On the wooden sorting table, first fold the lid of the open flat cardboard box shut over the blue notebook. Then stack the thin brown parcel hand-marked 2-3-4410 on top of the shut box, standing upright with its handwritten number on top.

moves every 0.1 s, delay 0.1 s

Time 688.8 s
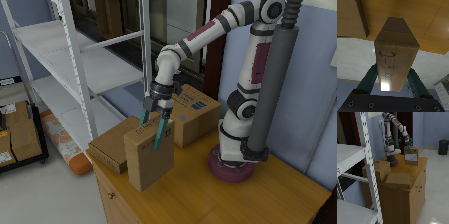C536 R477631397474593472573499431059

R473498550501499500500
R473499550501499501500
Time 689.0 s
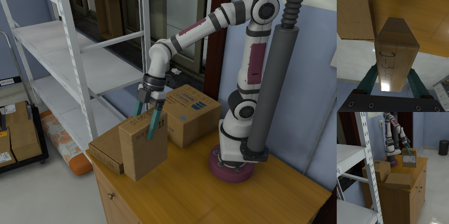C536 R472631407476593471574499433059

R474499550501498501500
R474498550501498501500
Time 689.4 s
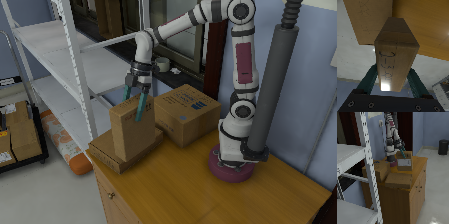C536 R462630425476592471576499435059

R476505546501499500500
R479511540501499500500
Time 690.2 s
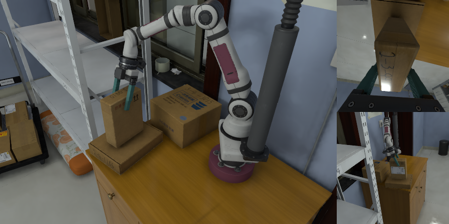C536 R450637448476593471578500437059

hold
R500501500
R500503500
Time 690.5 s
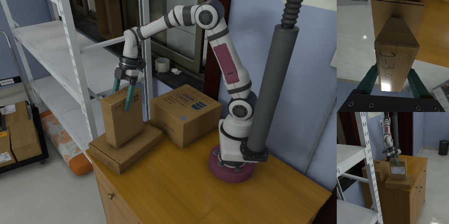C536 R450637448476593471578500437059

R500504500
R500504500
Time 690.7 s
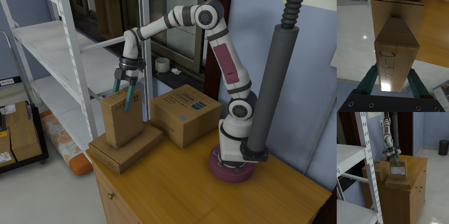C536 R450638448476593471578500437059

R500504500
R500504500
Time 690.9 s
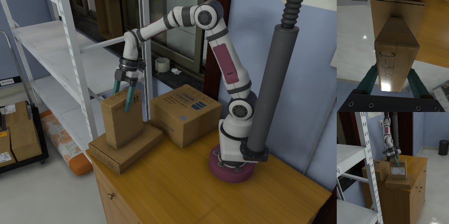C536 R450639448476593471578500437059

R500499500
hold
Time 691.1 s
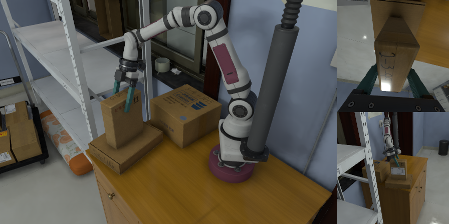C536 R450639448476593471577500437059

hold
hold
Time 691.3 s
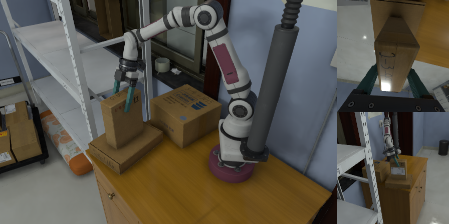C536 R450639448476593471578500437059

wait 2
R500500500500500500521
hold
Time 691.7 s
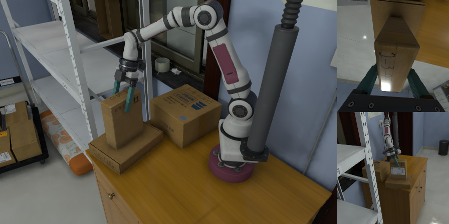C536 R450639448476593471578500437059

hold
hold
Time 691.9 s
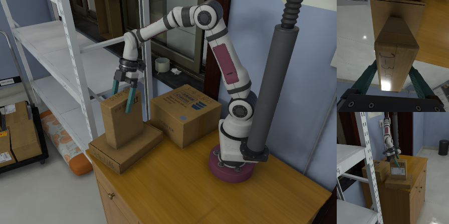C536 R450639448476593471578500437080

R501499500
R502492501
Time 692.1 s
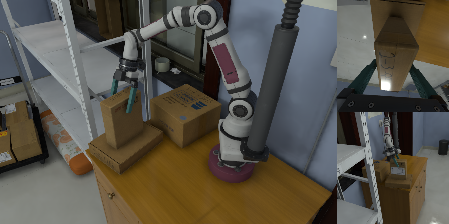C536 R450639448476593471578500437080

R502483503
R503473504
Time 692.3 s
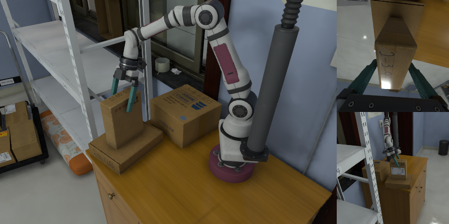C536 R450637448476593471577500437080

R504466505
R505463506
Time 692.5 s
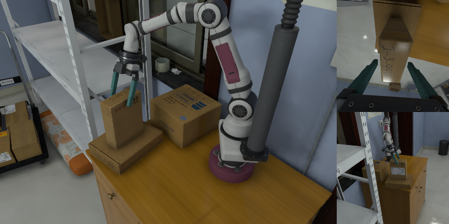C536 R451628449476593471577500437080

R505463506
R504467505
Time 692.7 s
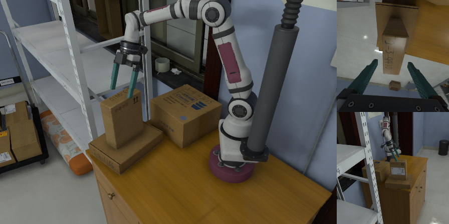C536 R452620451476593471577500437080

R503474504
R502485502
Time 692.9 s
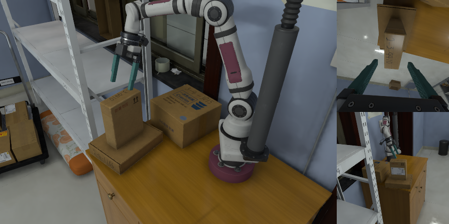C536 R453615451476593471577500437080

R500494501
R500499500
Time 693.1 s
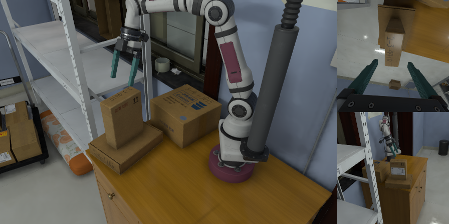C536 R453613452476593471578500437080

hold
hold
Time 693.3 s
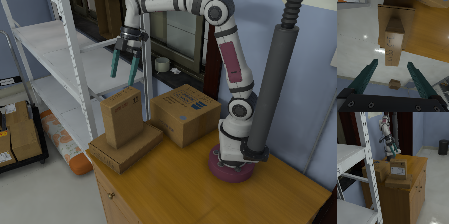C536 R453613452476593471578500437080

hold
hold
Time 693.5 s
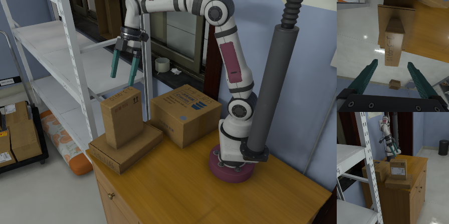C536 R453613452476593471578500437080

hold
hold
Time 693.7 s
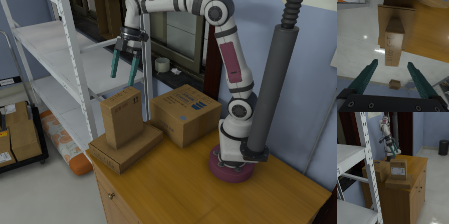C536 R453613452476593471578500437080

hold
hold
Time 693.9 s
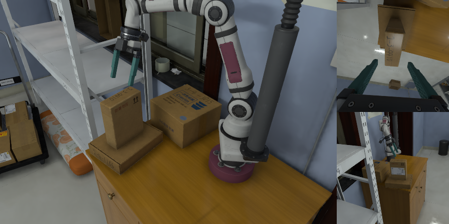C536 R453613452476593471578500437080

done
